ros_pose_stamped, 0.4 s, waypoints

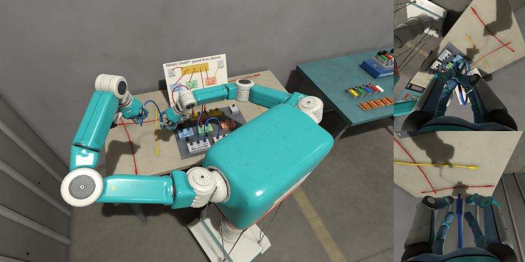R 496 149 215, 36 44 -82, -36 88 31, 33, tips 0 -23 123, 23 0 123, 0 23 123, -23 0 123. L 399 294 444, 12 -27 -95, 38 90 -21, 0, tips 0 0 121, 7 0 123, 0 -14 121, -11 0 120. Base. Camera -177 445 1075, 49 -37 -79, -59 -81 1
right_pose: {position: {x: 0.4965, y: 0.1492, z: 0.2145}, orientation: {x: -0.146, y: 0.944, z: 0.200, w: 0.220}}
right_gripper: {position: 0.0330}
right_thumb: {thumb_x: 0.0000, thumb_y: -0.0234, thumb_z: 0.1230}
right_index: {index_x: 0.0232, index_y: 0.0000, index_z: 0.1227}
right_middle: {middle_x: 0.0000, middle_y: 0.0230, middle_z: 0.1230}
right_ring: {ring_x: -0.0232, ring_y: 0.0000, ring_z: 0.1229}
left_pose: {position: {x: 0.3992, y: 0.2936, z: 0.4443}, orientation: {x: 0.186, y: 0.971, z: -0.124, w: 0.087}}
left_gripper: {position: 0.0004}
left_thumb: {thumb_x: 0.0000, thumb_y: -0.0002, thumb_z: 0.1209}
left_index: {index_x: 0.0070, index_y: 0.0000, index_z: 0.1230}
left_middle: {middle_x: 0.0000, middle_y: -0.0139, middle_z: 0.1212}
left_ring: {ring_x: -0.0110, ring_y: 0.0000, ring_z: 0.1205}
base: {forward: 0.0000, left: 0.0000, turn_left: 0.000}

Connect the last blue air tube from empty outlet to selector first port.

right_pose: {position: {x: 0.4964, y: 0.1492, z: 0.2146}, orientation: {x: -0.146, y: 0.944, z: 0.200, w: 0.220}}
right_gripper: {position: 0.0183}
right_thumb: {thumb_x: 0.0000, thumb_y: -0.0151, thumb_z: 0.1230}
right_index: {index_x: 0.0171, index_y: 0.0000, index_z: 0.1227}
right_middle: {middle_x: 0.0000, middle_y: 0.0153, middle_z: 0.1231}
right_ring: {ring_x: -0.0159, ring_y: 0.0000, ring_z: 0.1229}
left_pose: {position: {x: 0.3991, y: 0.2936, z: 0.4445}, orientation: {x: 0.186, y: 0.971, z: -0.124, w: 0.088}}
left_gripper: {position: 0.0000}
left_thumb: {thumb_x: 0.0000, thumb_y: -0.0169, thumb_z: 0.1080}
left_index: {index_x: -0.0212, index_y: 0.0000, index_z: 0.0999}
left_middle: {middle_x: 0.0000, middle_y: 0.0102, middle_z: 0.1050}
left_ring: {ring_x: 0.0100, ring_y: 0.0000, ring_z: 0.1054}
base: {forward: -0.0002, left: 0.0000, turn_left: 0.000}
